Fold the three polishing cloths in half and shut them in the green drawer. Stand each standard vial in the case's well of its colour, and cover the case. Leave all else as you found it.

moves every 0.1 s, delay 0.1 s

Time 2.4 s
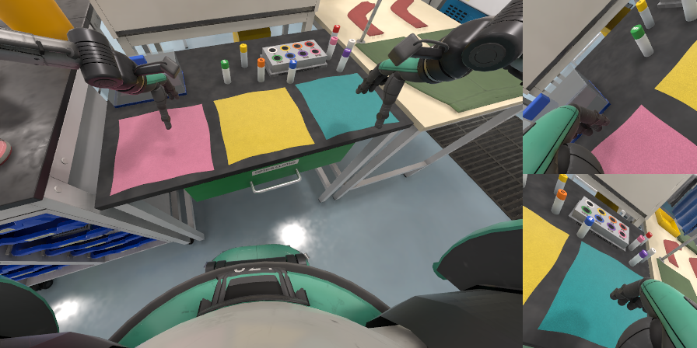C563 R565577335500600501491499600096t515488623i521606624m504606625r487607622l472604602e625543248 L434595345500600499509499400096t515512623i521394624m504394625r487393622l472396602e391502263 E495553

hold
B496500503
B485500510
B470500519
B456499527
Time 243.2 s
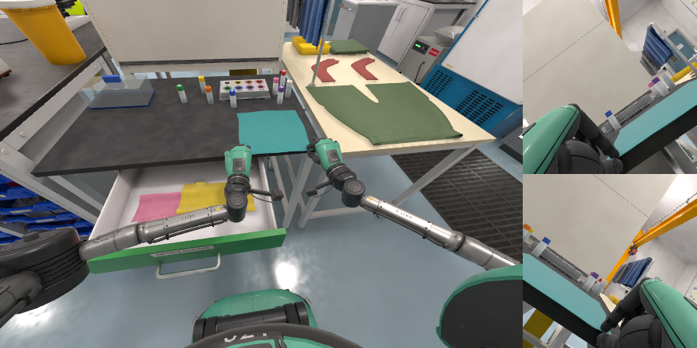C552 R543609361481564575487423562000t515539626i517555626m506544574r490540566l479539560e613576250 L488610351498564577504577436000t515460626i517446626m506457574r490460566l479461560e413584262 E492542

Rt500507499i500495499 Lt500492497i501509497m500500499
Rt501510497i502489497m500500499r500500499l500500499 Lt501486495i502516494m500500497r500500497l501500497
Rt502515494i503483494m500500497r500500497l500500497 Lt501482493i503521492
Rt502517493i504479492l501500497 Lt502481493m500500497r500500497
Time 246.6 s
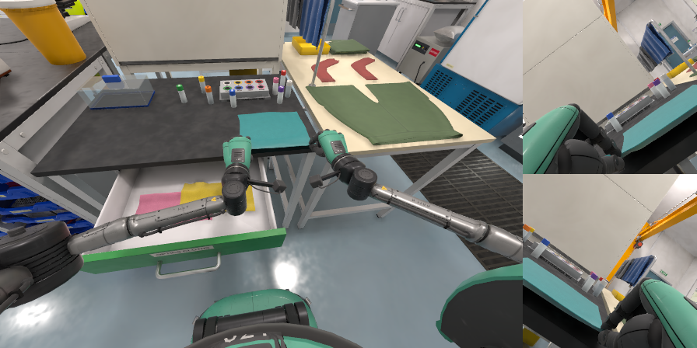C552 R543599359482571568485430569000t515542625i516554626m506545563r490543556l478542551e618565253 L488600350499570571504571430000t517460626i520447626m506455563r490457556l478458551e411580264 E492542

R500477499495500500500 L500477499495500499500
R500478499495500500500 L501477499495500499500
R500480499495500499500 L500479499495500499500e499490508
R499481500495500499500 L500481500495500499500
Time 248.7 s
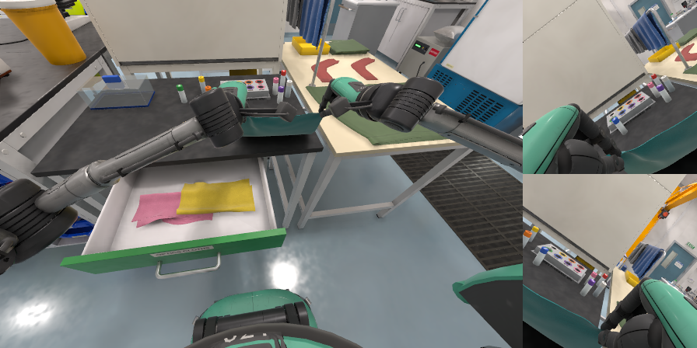C552 R541566356485588545483453587000t515542625i516554626m506545563r490543556l478542551e620550261 L487568347503588547507546412000t517460626i520447626m506455563r490457556l478458551e411565275 E492542

R495474495494499499500 L495474496494500499500
R493475495494500499500 L493475495494500499500
R492476494494501499500 L492476494494500499500
R490477493493500499500 L490477493493500499500
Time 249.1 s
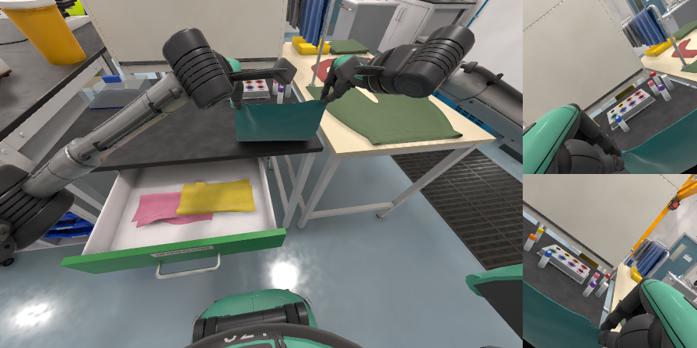C552 R539556353487592537482461590000t515542625i516554626m506545563r490543556l478542551e616551268 L484557345504592539507538408000t517460626i520447626m506455563r490457556l478458551e412561277 E492542

R487480492494500499500e487499521 L487479493494500500500e495486503
R483483492495500499500e486498522 L483482492495500500500
R480486492496500500500e483500523 L479486492496500500500
R478489492497500500500 L477489493497500499500
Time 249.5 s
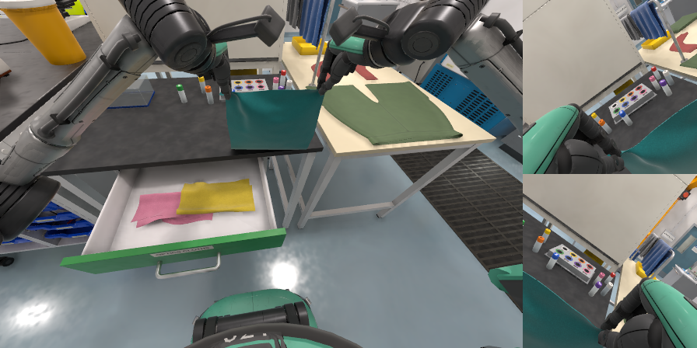C552 R531548349487595529482469593000t515542625i516554626m506545563r490543556l478542551e610551277 L477549341505595531507531405000t517460626i520447626m506455563r490457556l478458551e409556277 E492542

R476491493498500500500 L476492494498500500500
R476493494498500499500 L476493494498500500500
R475496494498500499500 L476496494498500500500
R475497494498500500500 L475498495498499500500
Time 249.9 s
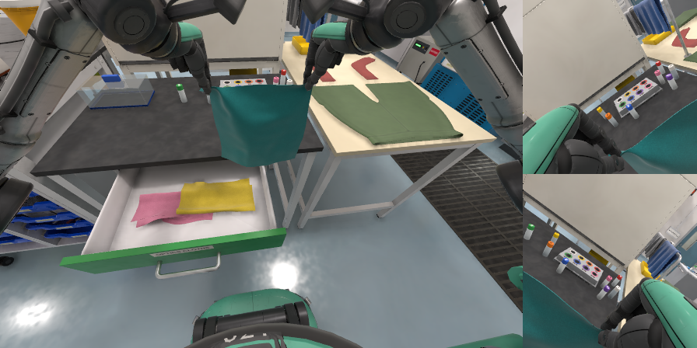C552 R521546346488596526482472594000t515542625i516554626m506545563r490543556l478542551e602551286 L467547339505596528508528404000t517460626i520447626m506455563r490457556l478458551e402556273 E492542

R475499495 L475499495498500500500
R475500495499500500500 L475499495
R475501495499500500500 L475501495499500500500
R475501495499500500500 L474501496e482499482
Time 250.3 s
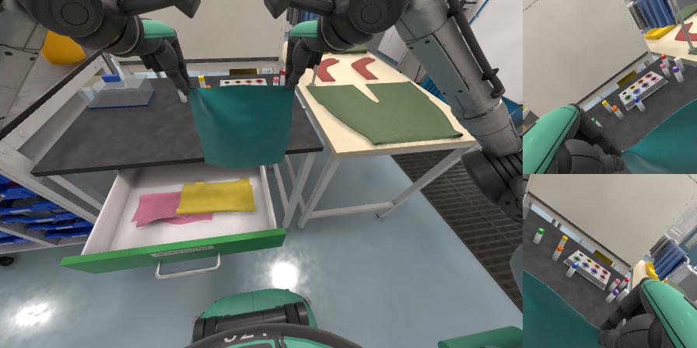C552 R511546344488596525482474595000t515542625i516554626m506545563r490543556l478542551e593552292 L456547337505596527508526404000t517460626i520447626m506455563r490457556l478458551e396557267 E492542

R475502496499500500500 L474502496498500500500
R474502496499500500500 L474502496
R474504496499500500500 L475503496
R475504497499500500500 L475504497499500500500
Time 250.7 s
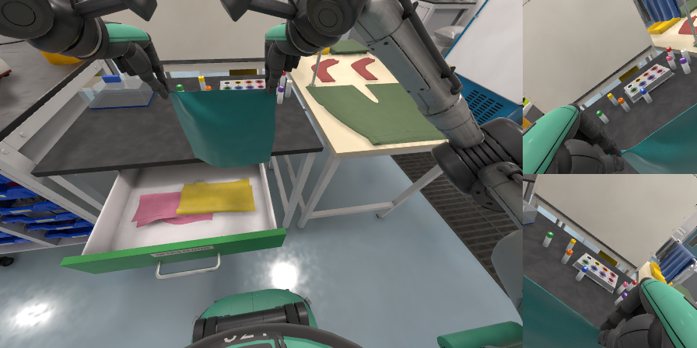C552 R501547343488597523482475595000t515542625i516554626m506545563r490543556l478542551e584552297 L447548335505597525508525403000t517460626i520447626m506455563r490457556l478458551e389557259 E492542

R476507497498500500500 L476507497498499500500
R478510497498500500500 L478510497498500500500
R481513497498500500500e487501505 L481512497498500499500
R484512498 L484512498
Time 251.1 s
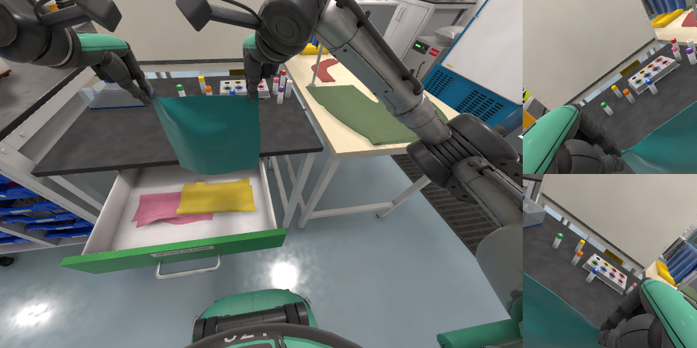C552 R491552341488597520482478596000t515542625i516554626m506545563r490543556l478542551e577552300 L437553334506597522508522403000t517460626i520447626m506455563r490457556l478458551e384558251 E492542

R488510499499500500500 L488510498499500500500
R492508499 L492507499499500500500
R496504499 L496504499
hold
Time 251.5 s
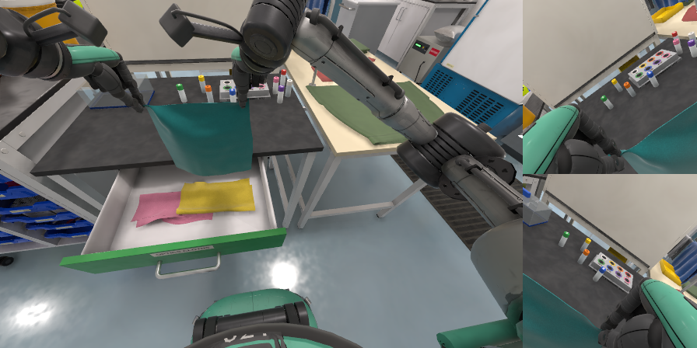C552 R488554341489597520482478596000t515542625i516554626m506545563r490543556l478542551e574553301 L434555333506598521508521403000t517460626i520447626m506455563r490457556l478458551e382558247 E492542

L500500500
hold
hold
hold
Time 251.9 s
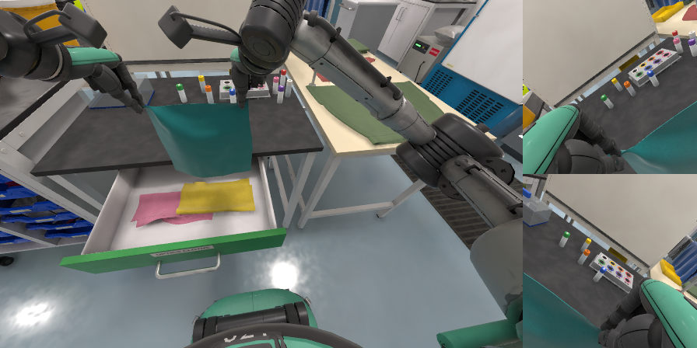C552 R488554341488597520482478596000t515542625i516554626m506545563r490543556l478542551e574553301 L434555333506598521508521403000t517460626i520447626m506455563r490457556l478458551e382558247 E492542

hold
hold
hold
hold
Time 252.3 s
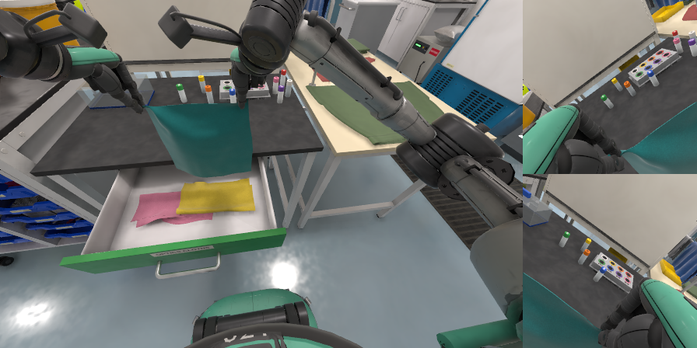C552 R488554341488597520482478596000t515542625i516554626m506545563r490543556l478542551e574553301 L434555333506598521508521403000t517460626i520447626m506455563r490457556l478458551e382558247 E492542

hold
hold
hold
R500503500499500500500 L500503500499500500500
R500507500498500499500 L500507500
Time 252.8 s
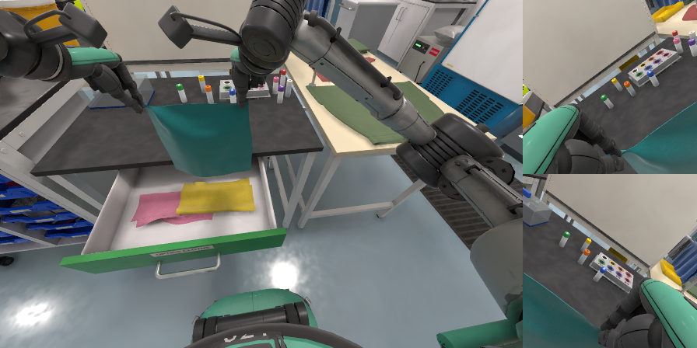C552 R488555341488597519482479596000t515542625i516554626m506545563r490543556l478542551e574553301 L434556333506598521508520402000t517460626i520447626m506455563r490457556l478458551e382558247 E492542

R500511500497500499500 L500511500498500500500
R500514501496500500500 L500513501497500500500
R500517501496500500500 L500516501496500500500
R500518501496500499500 L500519501495500500500
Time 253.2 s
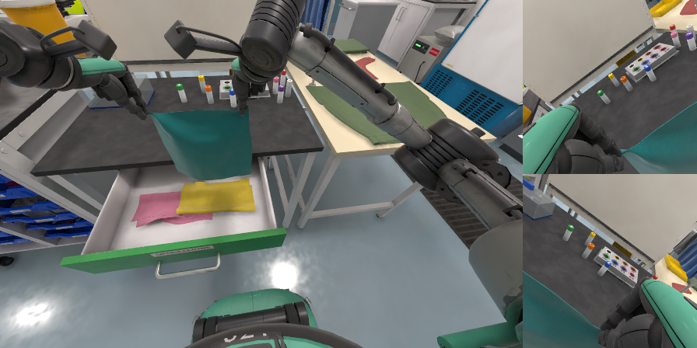C552 R488562341489599513481485597000t515542625i516554626m506545563r490543556l478542551e574556300 L434562333506598516508516402000t517460626i520447626m506455563r490457556l478458551e382560246 E492542

R500519500496500499500 L500520501495500499500
R500519500495500500500 L500519500496500499500e500501497
R500519500494500500500 L500519500495500500500
R501518499494500499500 L500518499494500500500
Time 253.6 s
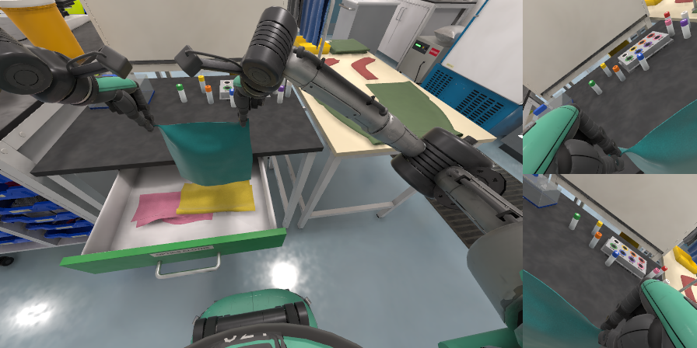C552 R488569341490599507481491598000t515542625i516554626m506545563r490543556l478542551e574559299 L434570334507599510508509401000t517460626i520447626m506455563r490457556l478458551e382561245 E492542

R501519497494500499500 L500518497494500499500
R501518495494500499500 L500518495494500499500
R501516492494500499500 L501517492494500499500
R501515489495500499500 L502515489495500499500
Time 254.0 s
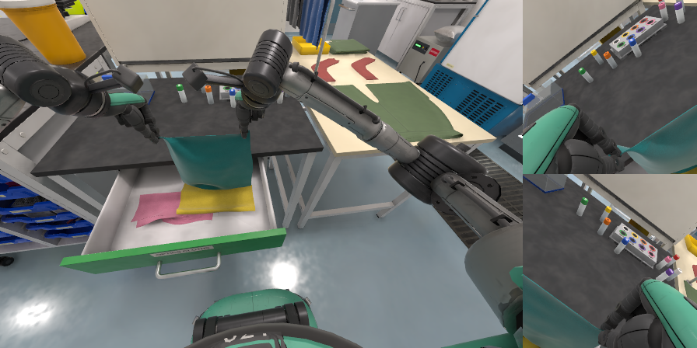C552 R488577339492600497481501598000t514542625i516554626m506545563r490543556l478542551e575562297 L434578331509600500508499400000t517460626i520448626m506455563r490457556l478458551e383563245 E492542

R502514487496500499500 L502514487496500500500
R502513486496500499500 L502513486496500500500
R502513485496500500500 L502513486496500499500
R502512485496500500500e505504496 L501512486496500499500
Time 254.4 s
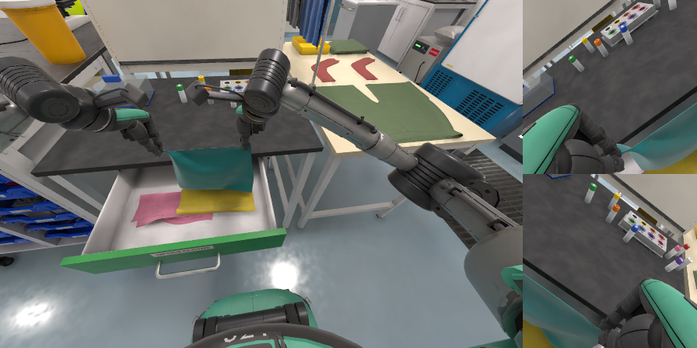C552 R489583333492599492481507598000t514542625i516554626m506545563r490543556l478542551e576565296 L435584325510599495508494401000t517460626i520448626m506455563r490457556l478458551e381563241 E492542

R502513486496500499500e505503497 L501513486496500500500
R502513487496500499500 L502513486496500500500
R502514487496500499500 L502514487496500499500
R502513486496500500500 L502513488496500499500
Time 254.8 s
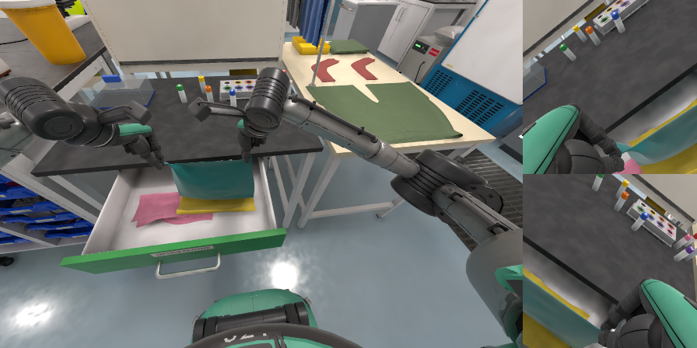C552 R490589327494599486481512598000t514542625i516554626m506545563r490543556l478542551e577567294 L436590319510599489508488401000t517460626i520448626m506455563r490457556l478458551e380563237 E492542

R502513486496500500500 L502513487496500500500
R502513487496500499500 L502514487496500500500
R502514487496500499500 L501514487496500499500
R502514487496500499500 L502514487496500499500
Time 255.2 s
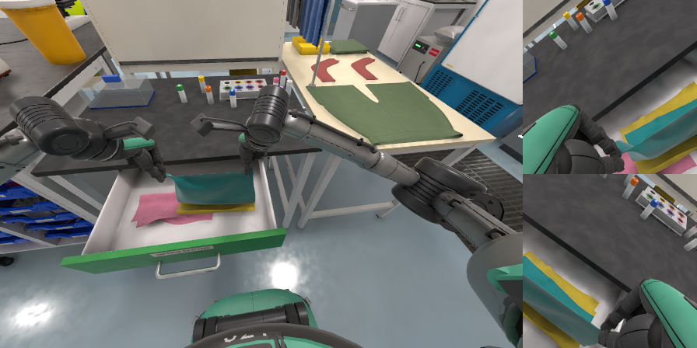C552 R491595321494598481482518597000t514542625i516554626m506545563r490543556l478542551e579570292 L436596313511598484508483402000t517460626i520448626m506455563r490457556l478458551e379563234 E492542

R502514487496500500500 L502514487496500500500
R502514487496500500500 L502514487496500500500
R502514487496500499500 L501514488496500499500
R501514487496500499500 L501514488496500499500
